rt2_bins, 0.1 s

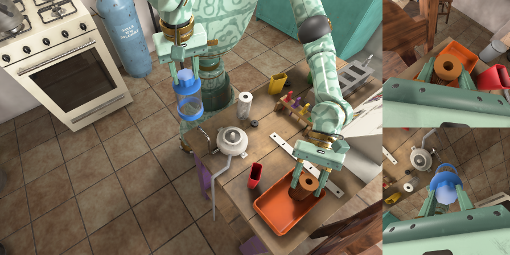R 470 -101 309, 0 -1 -100, 19 -98 1, 42. L 724 189 90, 73 -40 -56, -48 -88 -1, 47. Base. Camera 877 -78 682, -55 -4 -83, 7 99 -10

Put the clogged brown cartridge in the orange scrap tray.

0 128 128 128 128 128 128 179 128 128 128 128 128 128 169 128 128 128
